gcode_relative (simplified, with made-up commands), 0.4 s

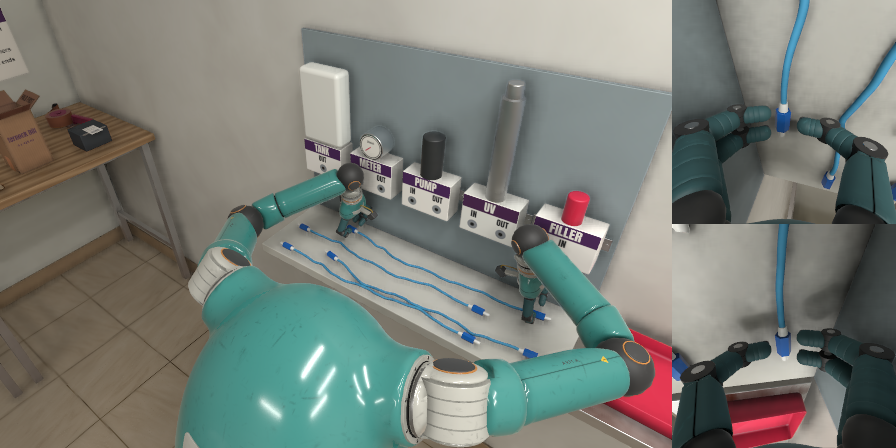R 556 -255 22, 18 -18 -97, 98 7 17, 25, tips 0 -21 130, 12 20 130, -12 20 130. L 597 295 23, 26 15 -95, -96 13 -24, 25, tips 0 22 130, 12 -20 131, -12 -20 131. Base. Camera -338 -351 902, 63 48 -60, 58 -82 -5

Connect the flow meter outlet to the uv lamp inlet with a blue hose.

T1 G91 G1 X1.9 Y-0.3 Z-19.0 A0.0 B0.0 C0.0 S24.5
T2 G91 G1 X1.7 Y0.3 Z-19.3
